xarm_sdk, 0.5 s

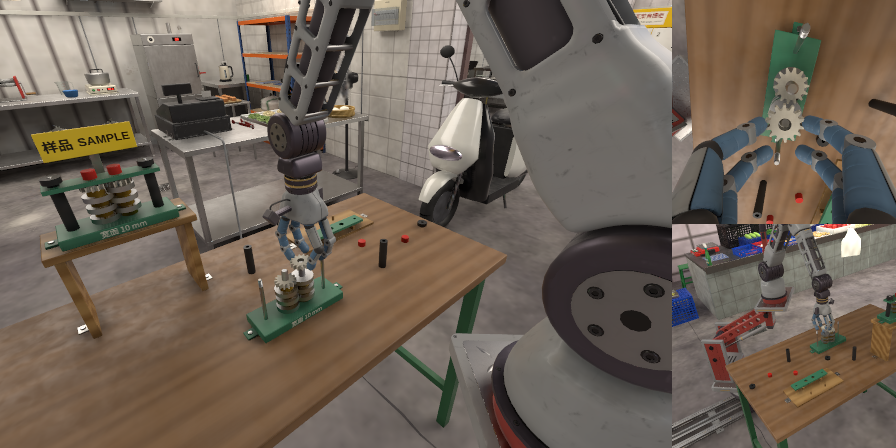R 595 -341 128, -1 -1 -100, 82 -58 0, 38, tips 19 -26 147, 18 29 147, -18 21 146, -18 -21 146. Base. Camera 501 223 516, 5 -87 -49, -100 -5 -2
arm.set_servo_cartesian([594.6, -341.1, 127.6, 180.0, 0.6, 54.9])
arm.set_gripper_position(259)
arm.move_thumb(18.6, -25.8, 146.8)
arm.move_index(18.4, 28.6, 147.0)
arm.move_middle(-18.4, 20.7, 145.7)
arm.move_ring(-18.4, -21.2, 145.7)
base.move(0.0, 0.0, 0.0)

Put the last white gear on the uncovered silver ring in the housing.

arm.set_servo_cartesian([594.5, -341.4, 106.6, 180.1, 0.5, 55.4])
arm.set_gripper_position(161)
arm.move_thumb(18.5, -22.7, 146.8)
arm.move_index(18.4, 23.6, 145.0)
arm.move_middle(-18.4, 22.1, 146.3)
arm.move_ring(-18.4, -23.7, 146.3)
